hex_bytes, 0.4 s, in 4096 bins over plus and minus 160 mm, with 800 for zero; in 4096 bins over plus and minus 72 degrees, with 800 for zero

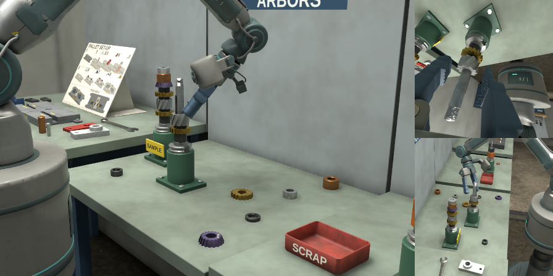R -47 256 1234, -61 79 6, -10 0 -99, 62. Base. Camera 473, 0 26 97, 100 0 0

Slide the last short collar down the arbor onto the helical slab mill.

B5FB347AB80E9E986B744800800800
